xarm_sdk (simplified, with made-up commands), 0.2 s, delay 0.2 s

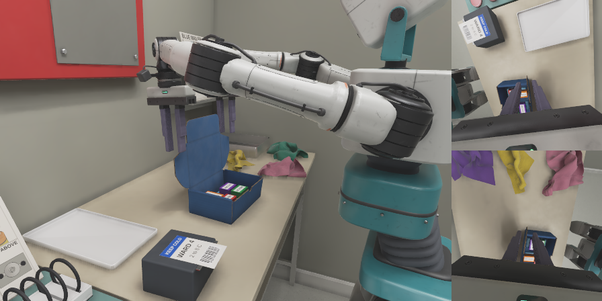R 583 -135 214, -9 0 -100, -99 -7 9, 30. L 561 178 215, -9 -1 -100, 99 8 -9, 30. Base. Camera 33 784 429, 50 -83 -27, -85 -52 3
right.set_servo_cartesian([583.4, -135.0, 214.4, 174.7, 0.2, -86.0])
right.set_gripper_position(200)
left.set_servo_cartesian([561.2, 177.7, 215.3, -174.9, -0.1, 94.7])
left.set_gripper_position(201)
base.move(0.0, 0.0, 0.0)

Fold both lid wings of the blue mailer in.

right.set_servo_cartesian([580.9, -134.4, 181.5, 175.4, 0.0, -86.5])
right.set_gripper_position(1)
left.set_servo_cartesian([558.6, 177.5, 181.9, -175.5, -0.2, 96.4])
left.set_gripper_position(2)
base.move(-0.1, 0.0, 0.0)
